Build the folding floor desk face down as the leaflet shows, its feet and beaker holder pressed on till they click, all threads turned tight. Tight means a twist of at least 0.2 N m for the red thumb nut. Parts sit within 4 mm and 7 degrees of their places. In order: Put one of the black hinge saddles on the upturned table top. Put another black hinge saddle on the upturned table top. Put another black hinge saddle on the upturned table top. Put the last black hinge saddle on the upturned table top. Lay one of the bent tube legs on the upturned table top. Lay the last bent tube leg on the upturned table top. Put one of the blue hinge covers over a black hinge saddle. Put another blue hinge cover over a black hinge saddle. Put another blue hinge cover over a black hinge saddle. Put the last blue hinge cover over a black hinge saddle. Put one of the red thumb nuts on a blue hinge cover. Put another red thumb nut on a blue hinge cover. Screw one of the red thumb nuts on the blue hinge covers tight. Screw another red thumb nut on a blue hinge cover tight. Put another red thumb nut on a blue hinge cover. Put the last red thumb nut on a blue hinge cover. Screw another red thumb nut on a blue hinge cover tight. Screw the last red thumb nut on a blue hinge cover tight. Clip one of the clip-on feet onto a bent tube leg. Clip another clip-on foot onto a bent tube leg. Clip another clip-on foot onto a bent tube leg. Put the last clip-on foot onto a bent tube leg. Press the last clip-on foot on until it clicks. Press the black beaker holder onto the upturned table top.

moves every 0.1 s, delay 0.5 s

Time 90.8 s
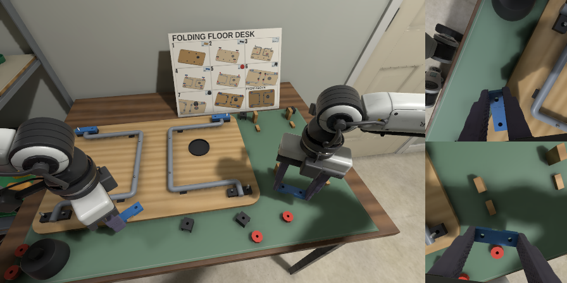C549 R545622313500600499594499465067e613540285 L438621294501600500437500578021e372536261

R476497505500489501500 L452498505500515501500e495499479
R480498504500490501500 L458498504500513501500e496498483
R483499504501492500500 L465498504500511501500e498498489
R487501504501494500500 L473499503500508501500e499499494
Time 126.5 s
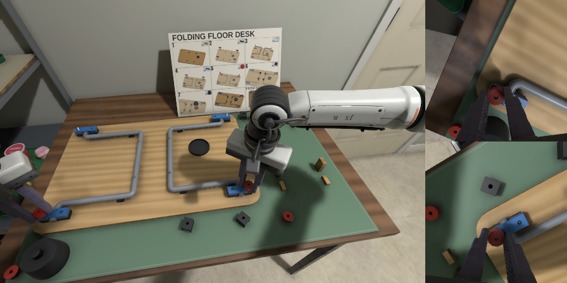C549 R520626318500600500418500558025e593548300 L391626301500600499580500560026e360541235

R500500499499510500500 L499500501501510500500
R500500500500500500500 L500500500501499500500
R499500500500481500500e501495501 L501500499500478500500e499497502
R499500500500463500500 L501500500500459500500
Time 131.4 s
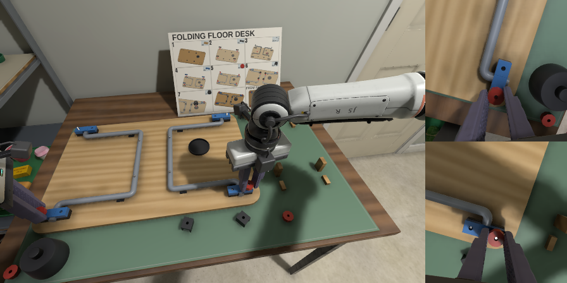C549 R520625318499600500598501520025e592540301 L390625301500600500545500410025e360541234

R501500500500543500500 L500500500500555500500
R501500500500544500500 L500500500500555500500
R501500500500544500500 L500500499500554500500
R501500500500543500500 L500500499500554500500
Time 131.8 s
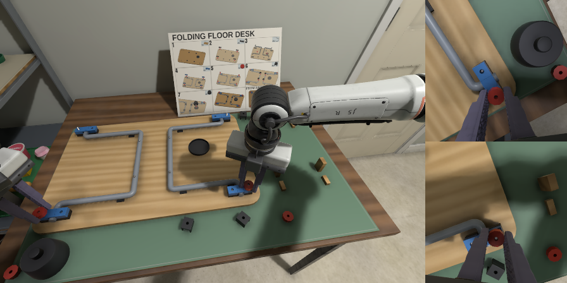C549 R520625318499600500589501455025e592541301 L390625301500600500465500406025e360541234

R501500500500543500500e500500500 L499500499500554500500
R501500500500544500500 L499500499500554500500
R501500500500544500500 L499500499500554500500e500498501
R501500500500543500500 L499500499500555500500
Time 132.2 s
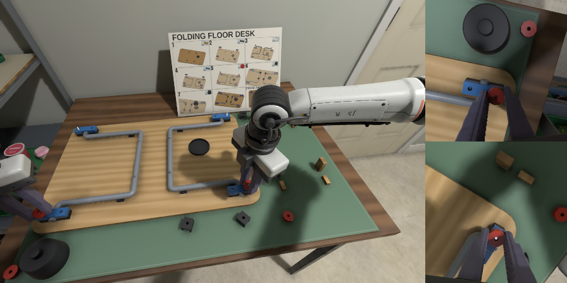C549 R520625318500600500543501410025e592543301 L391625301500600500407500463025e360540235

R501500500500543500500 L499500499500555500500
R501500500499544500500 L498500499500554500500
R501500500499544500500 L498500499500554500500e499496500
R501500499500544500500 L498500500500554500500
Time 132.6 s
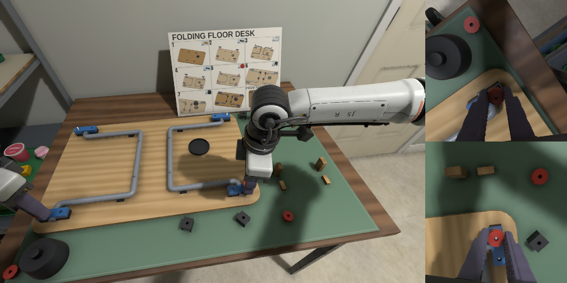C549 R520625318500600501478501402025e592543301 L391625301500600500410500543025e360541235

R501500499500544500500e502501499 L498500500500554500500
R501500499500543500500 L498500500500554500500
R501500499500540500500 L498500500500551500500
R501500499500526500500 L498500500500532501500
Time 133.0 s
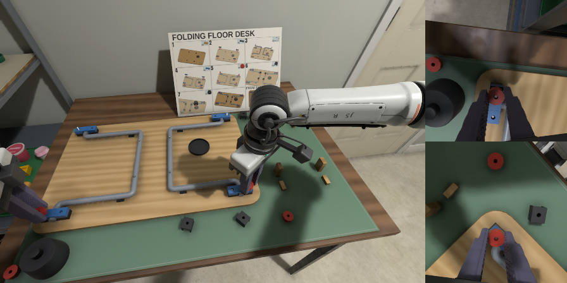C549 R520625318500600500423501436025e592545301 L391625301500600500471500596025e360541234

L498500501500512501500
R501500499500503500500
hold
L499500500
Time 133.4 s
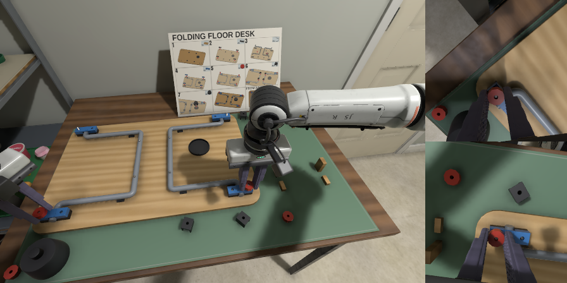C549 R520625318500600500400500496025e592546301 L391625301501600500549500587025e360540235

hold
R501500500500502500500 L499500500500502500500
R501500500500510500500 L499500500500510500500
R501500500500518500500 L499500500500518501500
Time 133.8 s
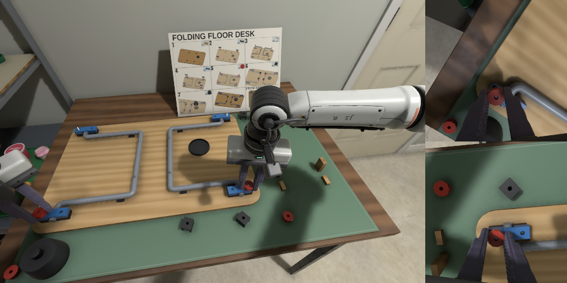C549 R520625318500600501401500511025e592547300 L391625301501600500564500577025e360540235

R501500500500521500500 L499500500500521501500
R501500500500519500500e498497501 L499500500500519500500
R501500500500512499500 L500500499500511500500
L500500499500504500500
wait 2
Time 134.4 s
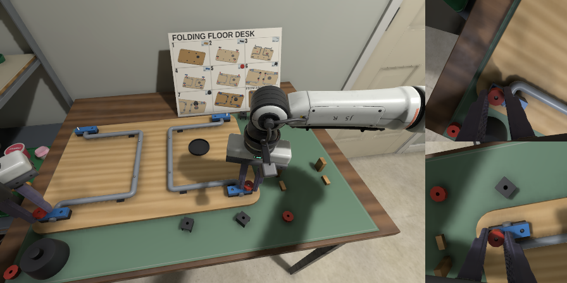C549 R520625318500600501403500523025e593548300 L391625301500600500574500568026e360540235

R501500500499500500510 L500500499500501500510
hold
hold
hold
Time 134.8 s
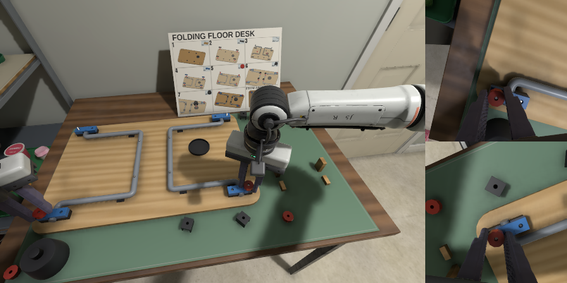C549 R520625318500600501408500540026e593547300 L391625301500600500584500554026e360540235

hold
hold
hold
hold
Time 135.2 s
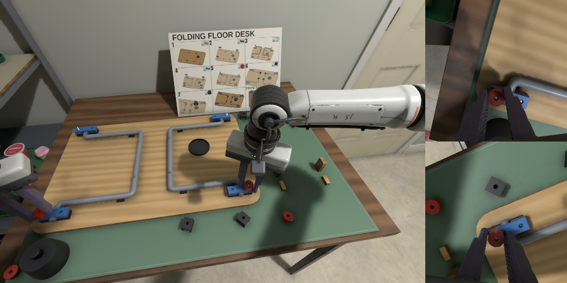C549 R521625318500600500408500540036e593547300 L390625301500600500584500554026e360540235

R499493500 L500493500
R500482500 L500481500
R503471498500499500500 L500471496500497500500
R508463494500495500500 L499467488499492500500
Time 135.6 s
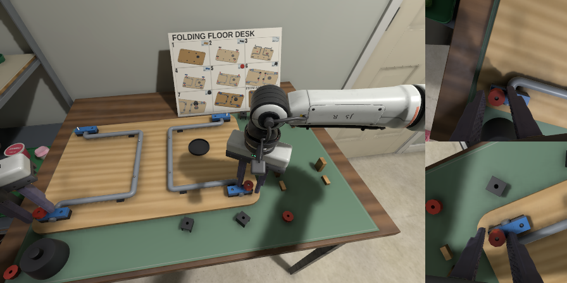C549 R521625318500600500408500540036e593547300 L390625301500600500585500553036e360540235

R515471488500485500500 L497475479499483500500
R524491482500473500500 L497492471500471500500
R530507479499464500500 L496506467500463500500
R530514479499462499500 L496512466499461500500
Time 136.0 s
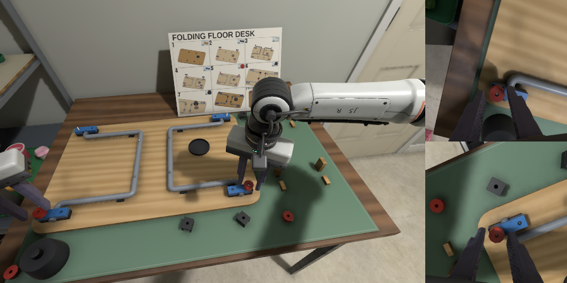C549 R521620318500600500408500540036e593545300 L390620301500600500584500554036e360539234

R528515480500463499500 L496513467499462500500
R526515481500464500500 L496513469500463500500
R523513483499469500500 L497512473500467500500
R518510486499476500500 L498509477500474499500
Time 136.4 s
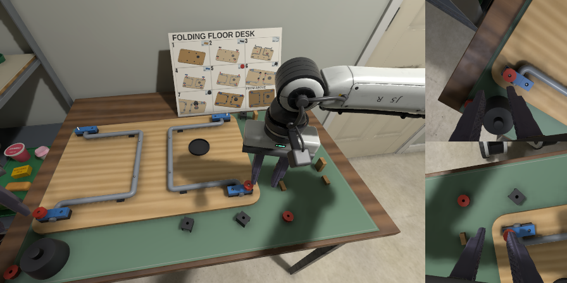C549 R529611312500600500401500511036e600540296 L389612291500600500562500579036e359538224

R511506492500485500500 L498506486500483500500e504502484
R505502497500493500500e502497496 L499503494499492500500e502503495
Le500502500
hold
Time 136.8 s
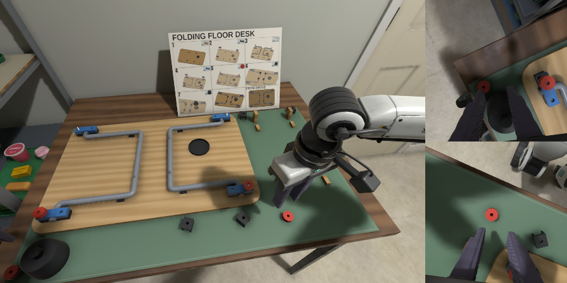C549 R541618303500600500410500457036e612543286 L387618277500600500509500600036e359539209

R500501499
R500506499 L500505500500493500500
R499516500 L500515500500480500500
R499523501500501499500 L501522500500479500500
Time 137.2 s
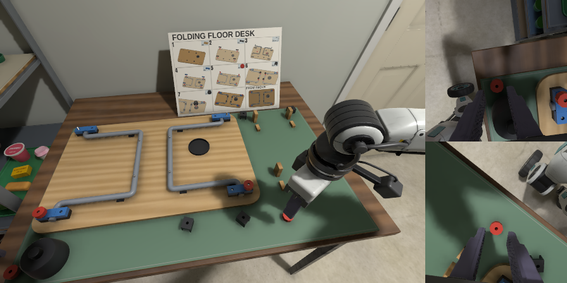C549 R545620300500600500420500440036e617543280 L386620272500600500488500599036e360540202

R499526501 L501525501500488500500
R499523500 L500524500
R500517500 L500518500
R500510500501500501484 L500511500501500500484
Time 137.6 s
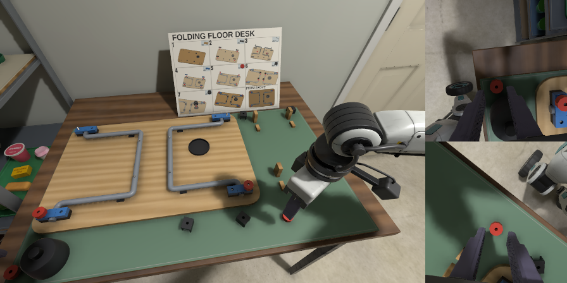C549 R545622300500600500420500440036e617543280 L386622272500600500479500598036e360540203

R500505499
R500501499500500500500
hold
hold
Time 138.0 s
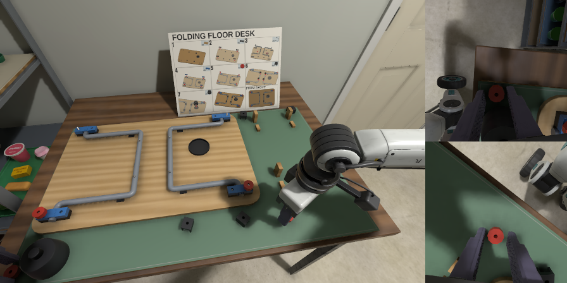C549 R544632300501600500420501441036e615547282 L387632271500600499464501593036e359540206

L500500500500500500493
R500500501500500500493 L500500500500500500504
R500500501500500500504
R500496500 L500494500
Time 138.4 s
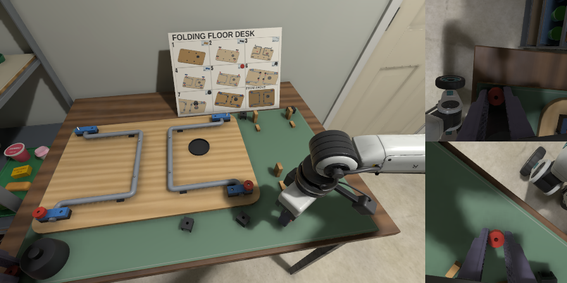C549 R544634300501600500420501441025e615549282 L387634272500600500464500593025e359540207

R500489501 L500483500
R498485506500497500500 L500470501
R494484513500493500500 L500460502
R491486521500487500500 L500462510499493500500
R488489528500480500500e486492516 L500473521499479500500
